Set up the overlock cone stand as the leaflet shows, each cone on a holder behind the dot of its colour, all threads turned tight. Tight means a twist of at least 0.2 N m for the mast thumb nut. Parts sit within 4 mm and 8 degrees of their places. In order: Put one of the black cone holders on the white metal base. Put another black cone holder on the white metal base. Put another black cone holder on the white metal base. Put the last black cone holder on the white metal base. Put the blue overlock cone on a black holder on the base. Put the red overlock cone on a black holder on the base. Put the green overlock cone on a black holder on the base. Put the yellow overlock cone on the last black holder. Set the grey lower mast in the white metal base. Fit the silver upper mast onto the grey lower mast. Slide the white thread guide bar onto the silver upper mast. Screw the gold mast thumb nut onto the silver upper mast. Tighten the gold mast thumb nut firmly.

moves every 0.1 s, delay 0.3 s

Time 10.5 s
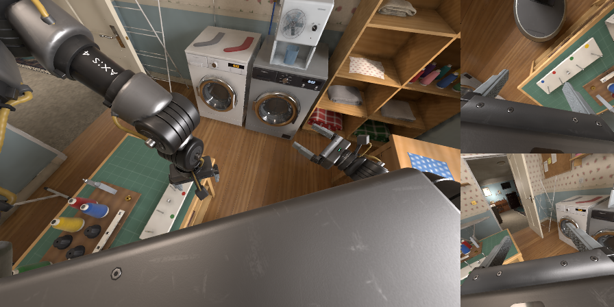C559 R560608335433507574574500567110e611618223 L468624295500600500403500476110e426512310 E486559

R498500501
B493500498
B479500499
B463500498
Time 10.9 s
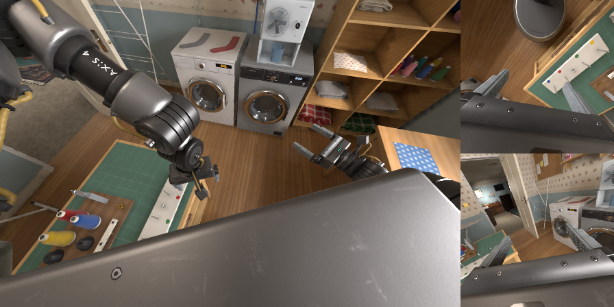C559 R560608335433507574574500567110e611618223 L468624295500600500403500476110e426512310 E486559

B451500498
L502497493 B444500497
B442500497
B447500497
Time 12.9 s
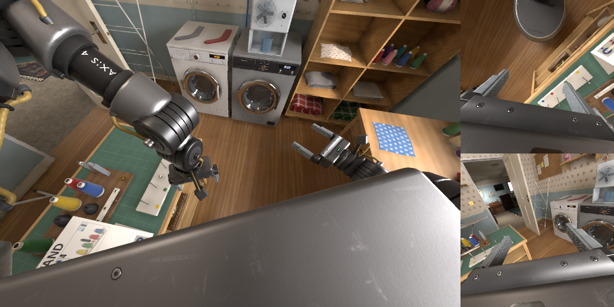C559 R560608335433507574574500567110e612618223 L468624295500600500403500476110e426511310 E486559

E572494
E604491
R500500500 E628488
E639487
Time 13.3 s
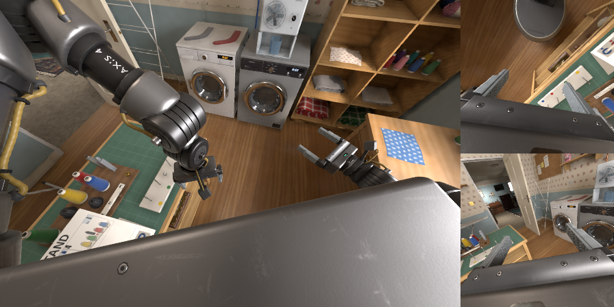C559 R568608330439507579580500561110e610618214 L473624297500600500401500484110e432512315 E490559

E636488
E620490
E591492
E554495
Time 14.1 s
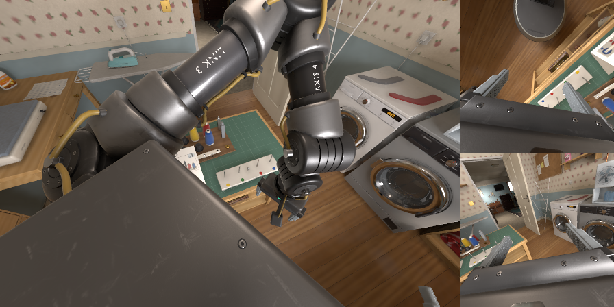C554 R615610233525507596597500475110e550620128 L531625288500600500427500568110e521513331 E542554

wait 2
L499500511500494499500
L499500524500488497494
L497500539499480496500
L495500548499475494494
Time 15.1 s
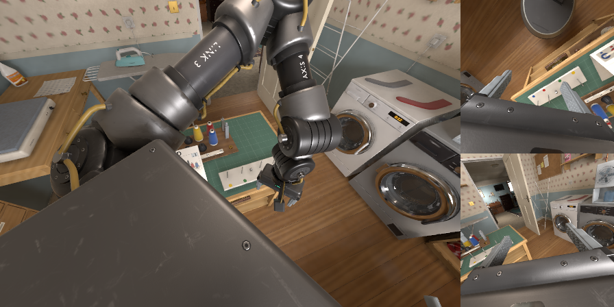C554 R615610232526507596596500474110e549620128 L531625300505600500413504550099e512514343 E543554

L490500546499470493500e448517534
L488500546499470493496e448519529
L486500544500471494500e451515524
L485499542499471494496
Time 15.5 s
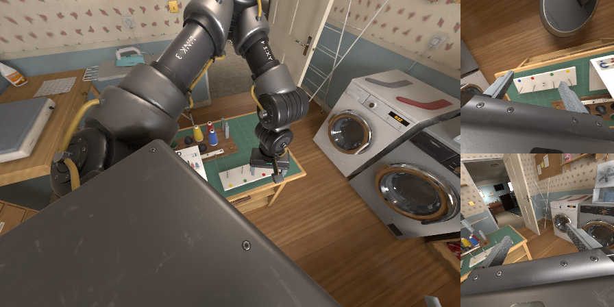C554 R615610232526507596596500474110e549620128 L528625320513599501402513513091e493517359 E543554

L485500540499471494500e453516516
L484499538500471494496e455516513
L481500537500471494500e458513509
L479500537499471494495e459508505
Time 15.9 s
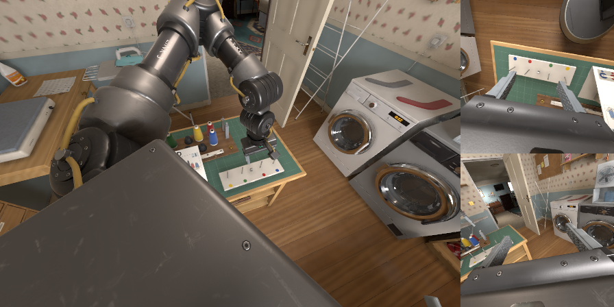C554 R615610232526507596596500474110e549620128 L523625339521598507408522468083e469524370 E543554

L478500535499471494500e459509504
L478499532499471494496e460514503
L476499530499471494500e462514501
L475500529499471494496
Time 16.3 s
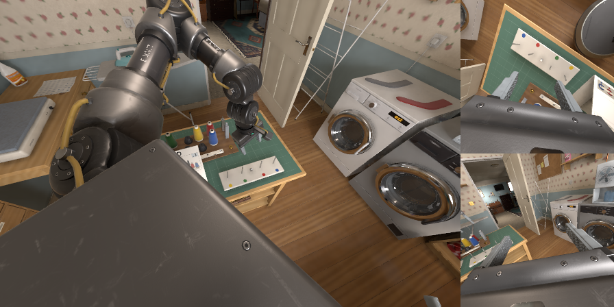C554 R615610232526507596596500474110e549620128 L516625352524596514426528438074e456528373 E543554

L473500529500471493500
L471500527500471494496
L470499524499471494500
L469499522499471494496
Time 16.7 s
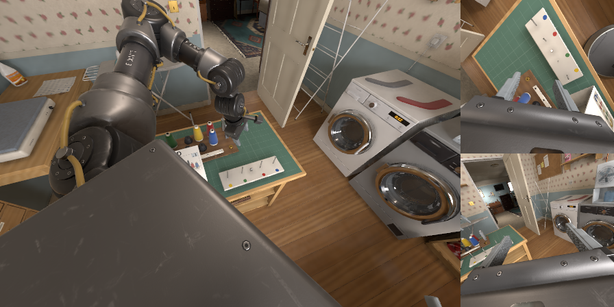C554 R615610232526507596596500474110e549620128 L507625364525594522458531414066e440532373 E543554

L467502521499471494500
L466504519499471494497e468513492
L464507518499471494500
L462509516499470494500
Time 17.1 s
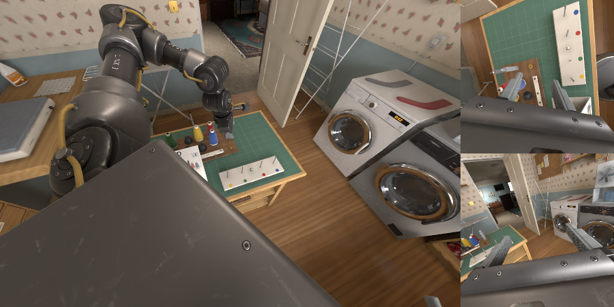C554 R615610232526507596596500474110e549620128 L494624375522592531503531405058e424536371 E543554

L461513514499471494500
L460516512499471494500
L459518511499471494500
L459520509499471494500
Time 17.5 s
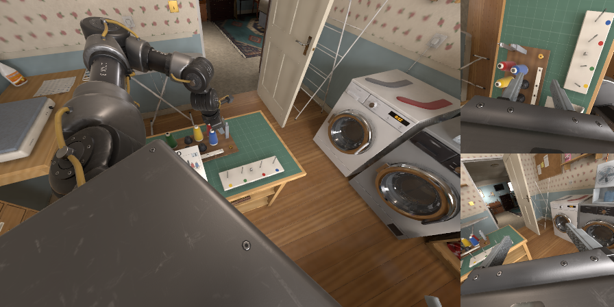C554 R615610232526507596596500474110e549620128 L482627382517591537537528412055e415540368 E543554

L457522507499471494500
L455523505499471494500
L453523503499471494500
L452523501499471494500
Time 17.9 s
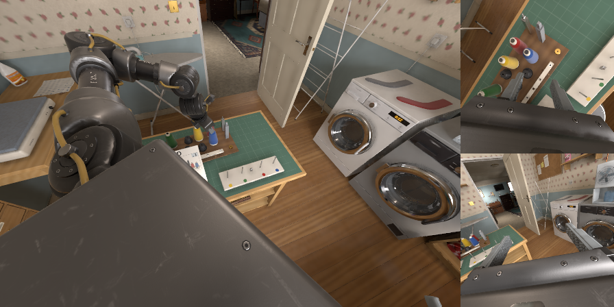C554 R615610232526507596596500474110e549620128 L464635387509591540574521437055e401547361 E543554

L451523500499471495500
L450523498499471494500
L449523496499471494500
L448523494499471494500
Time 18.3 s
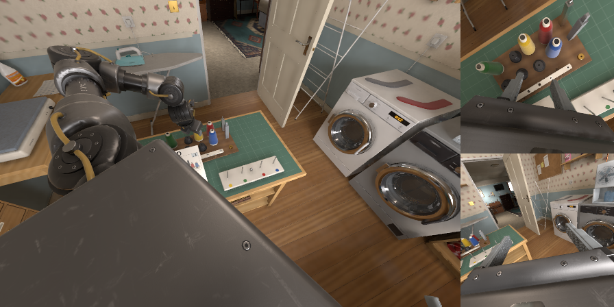C554 R615610232526507596596500474110e549620128 L446644388500591541595513470055e390552354 E543554

L449522493499472494500e480500479
L452521492499474495500e482497483
L461516493500480496500e488495487
L473511495500486497500e491497490
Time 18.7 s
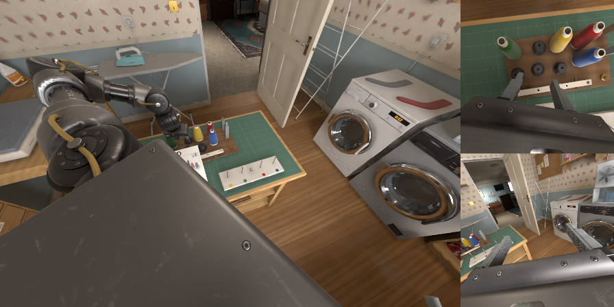C554 R615610232526507596596500474110e549619128 L426653386492592537599505509055e381554345 E543554

L486505497500492498500
hold
hold
hold
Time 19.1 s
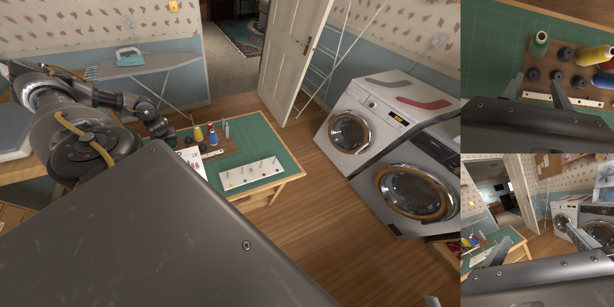C554 R616610232526507596596500474110e549620128 L413659384488593534595500533055e377553341 E543554

L502511501500501501500
L503524502
R500500500 L503538502
L502545501
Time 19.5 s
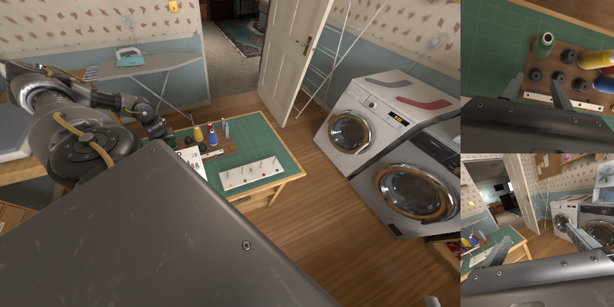C554 R615610232526507596596500474110e549620128 L411661384487593534593500536055e378553341 E543554

L501546500e527519523
L500541499e523522517
L500531498
L500520499
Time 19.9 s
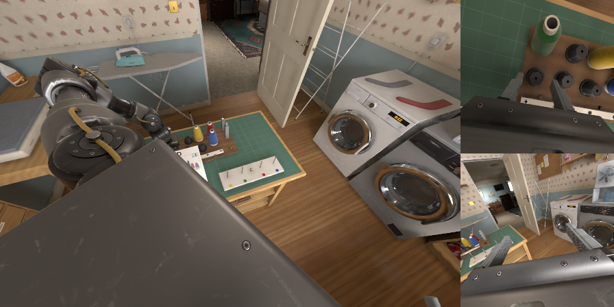C554 R615610232526507596596500474110e549620128 L412675385487593534594501535055e385556349 E543554

L501510500
hold
hold
L500499500500500500471
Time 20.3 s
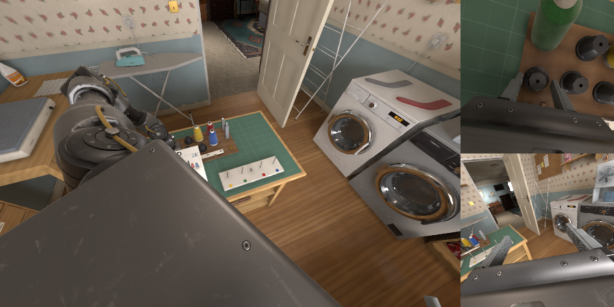C554 R615610232526507596596500474110e549620128 L412686385487593534594500535055e393563355 E543554

hold
hold
hold
hold
hold
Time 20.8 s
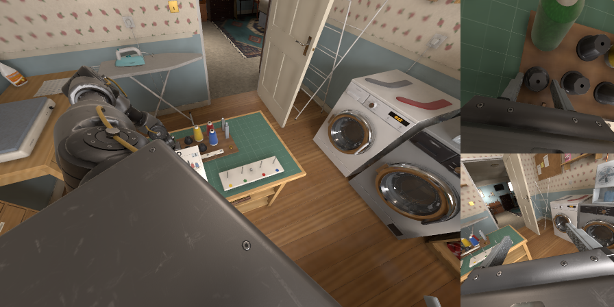C554 R615610232526507596596500474110e549620128 L412687384487593534594500535041e394563355 E543554

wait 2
L501488501
L505475502500501500500
L518464508500503500500
L533463515500506500500
L546468520500508500500
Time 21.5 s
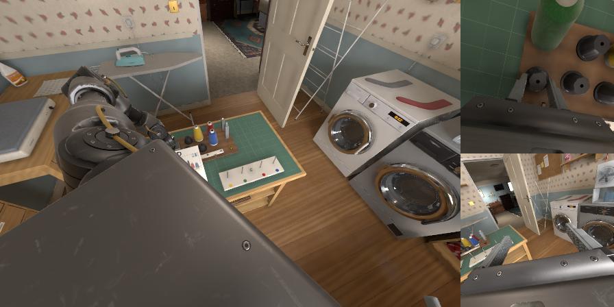C554 R615610232526507596596500474110e549620128 L412685384487593534594500535040e393563355 E543554

L553474521499510500500
L557477519499511500500
L558478515500512501500
L559480508500513501500
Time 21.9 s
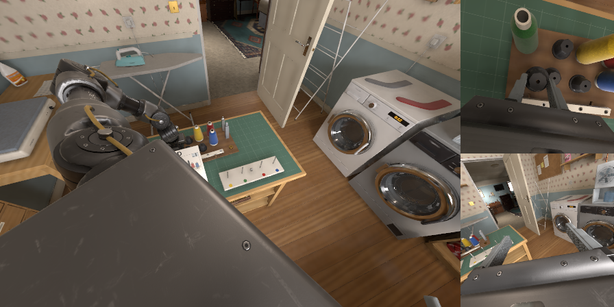C554 R616610232526507596596500474110e549620128 L426671390490593535596500527040e393558355 E543554

L561483502500514500500e534500521
L562486493500515500500
L560490484500515500500
L556495472500516500500
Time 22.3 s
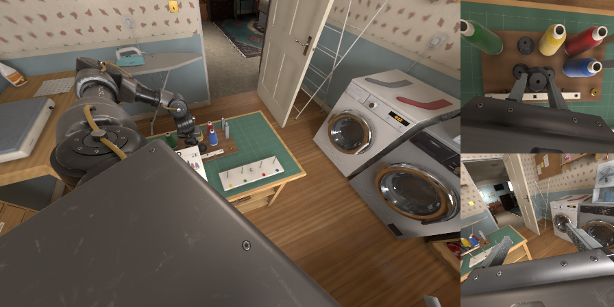C554 R615610232526507596596500474110e549620128 L445663395495593535599501513040e401559360 E543554

L551499463500516500500
L544500455500515500500
L537501450500514500500e538508511
L532503445500513500500e541511510
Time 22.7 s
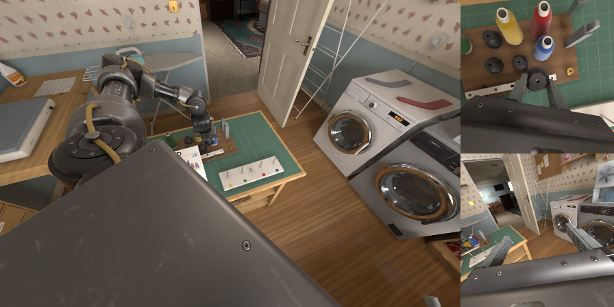C554 R615610232526507596596500474110e549620128 L469659389502593536600501492040e414560367 E543554

L526506444500512500500e546514507
L520511444499511500500e547519503
L516513448500510500500e550522501
L511513458500507500500e544521499
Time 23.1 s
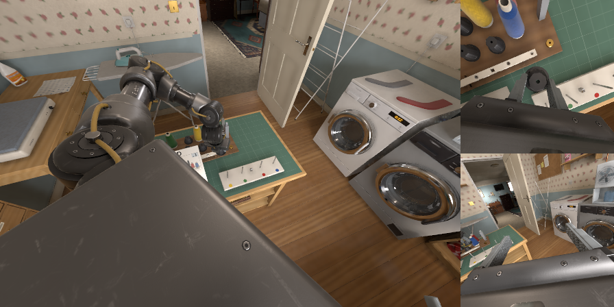C554 R615610232526507596596500474110e549620128 L484659370509593535596501473040e430564372 E543554

L507510470500505500500e533516498
L503506485
hold
hold
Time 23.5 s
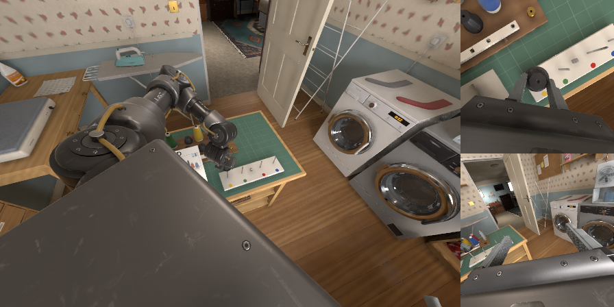C554 R615610232526507596596500474110e549620128 L491664350514593533592501460040e448572372 E543554

hold
L500499500
hold
hold
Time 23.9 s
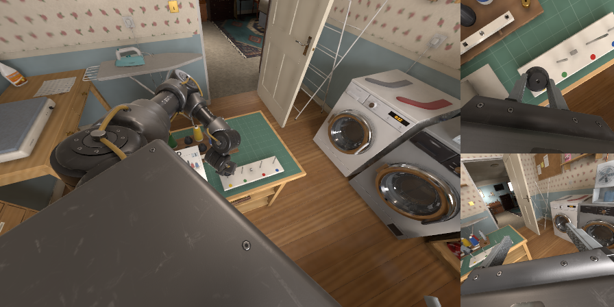C554 R615610232526507596596500474110e549620128 L491665346514593533591501458040e453574372 E543554

hold
L500501500
L500503501
L500505501
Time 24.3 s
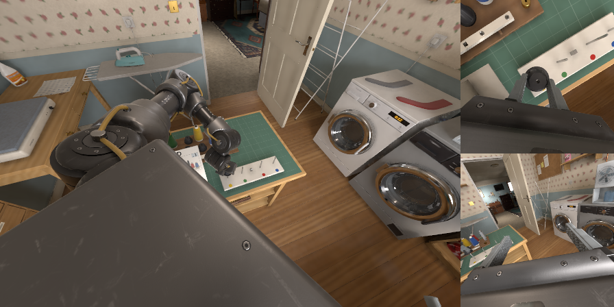C554 R615610232526507596596500474110e549620128 L491665346514593533591501458040e453574372 E543554

L500505501
L500505500
L500505500
L500504500
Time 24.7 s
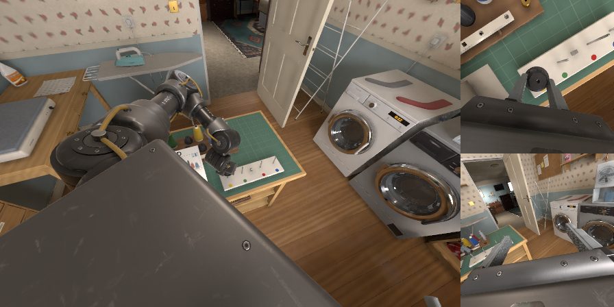C554 R615610232526507596596500474110e549620128 L491667347514593533591501458040e452575372 E543554

L500502500500500499500
hold
hold
hold
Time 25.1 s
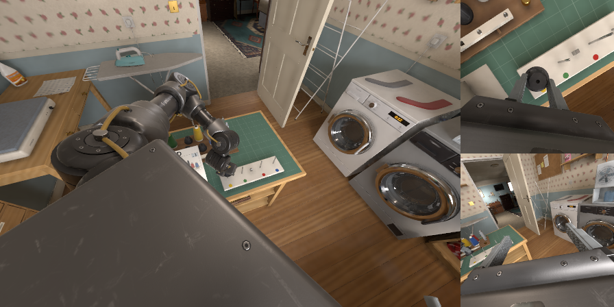C554 R615610232526507596596500474110e549620128 L492668347514593533591501458040e451576371 E543554

L500508500
L500517500
L500526500
L499529500
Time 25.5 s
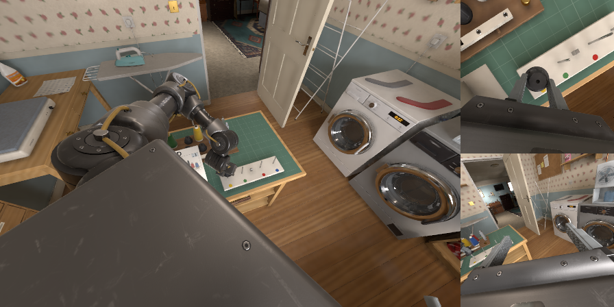C554 R615610232526507596596500474110e549620128 L492668347515593533591500458040e450576371 E543554

L499527500
L500521500
L500515500e499506497
L500510500501500500512e501503500
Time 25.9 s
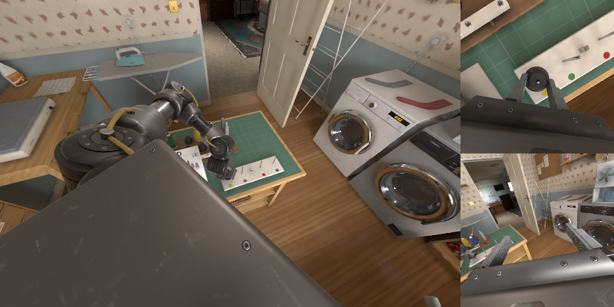C554 R615610232526507596596500474110e549620128 L492678347515593533591500459040e446582369 E543554

Le501502499
hold
hold
L500500500
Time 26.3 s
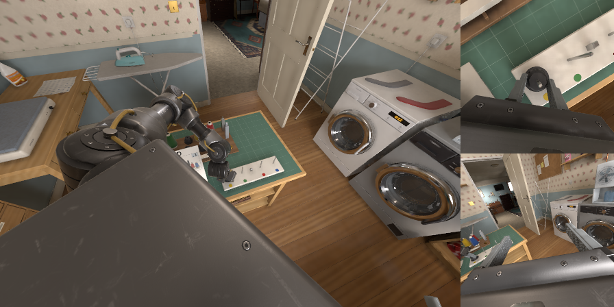C554 R615610232526507596596500474110e549620128 L492684347515593534591501458042e444585368 E543554

hold
hold
L500489499
L500476500
L500460503
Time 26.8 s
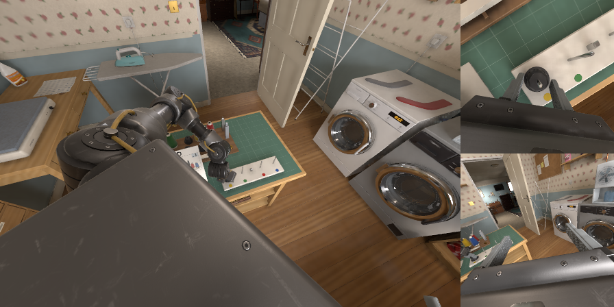C554 R615610232526507596596500474110e549620128 L492684347515593534591501458052e444586368 E543554

L500453509e510468513
L498456524500499500500
L496463539500498501500
L492473549501497501500
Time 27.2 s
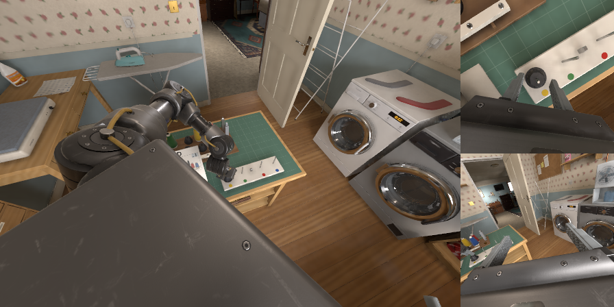C554 R615610232526507596596500474110e549620128 L492671348516593534591500458052e446579370 E543554

L490480554501497500500
L485487556501497500500
L482491555501496499500
L477495553501496499500
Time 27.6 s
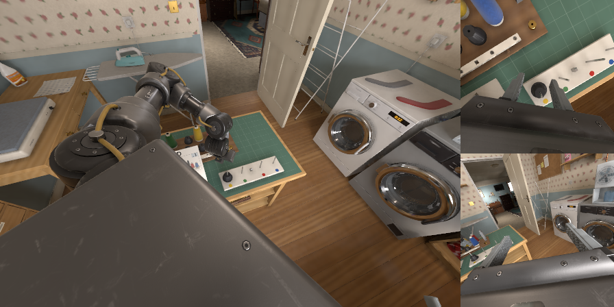C554 R615610232526507596596500474110e549620128 L490660362514593535592501461052e438568373 E543554

L473498551501496499500
L466499549501497500500e467490489
L462500546501497500503e469490489
L457499541502496499500e469492486
